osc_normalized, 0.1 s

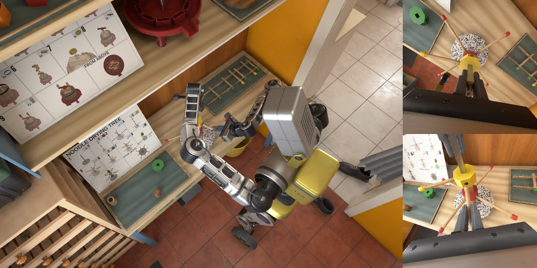R 413 -13 190, 75 18 -64, 23 -97 0, 9. L 521 11 260, 1 0 -100, 23 -97 0, 14. Base. Camera 41 527 1471, 29 -33 -90, -78 -62 -2

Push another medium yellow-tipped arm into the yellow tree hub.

[0.005, -0.001, -0.004, 0.000, 0.000, 0.000, 1.00, 0.000, 0.000, 0.000, 0.000, 0.000, 0.000, 1.00, 0.000, 0.000, 0.000]
